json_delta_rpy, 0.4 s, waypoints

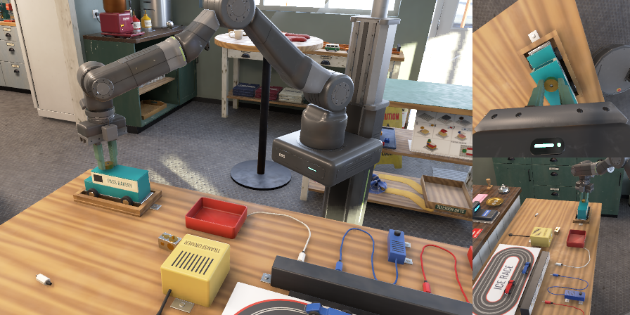R 714 -206 107, 0 0 -100, -99 -14 0, 25. Base. Camera 1031 675 547, -59 -68 -43, -76 65 2

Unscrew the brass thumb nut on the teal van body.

{"arm": {"position": {"x": 0.0, "y": 0.1, "z": -2.0}, "rotation": {"roll": 0.1, "pitch": 0.0, "yaw": 52.0}, "grip": 0.18}, "base": {"forward": -0.1, "left": 0.1, "turn_left": 0.0}}
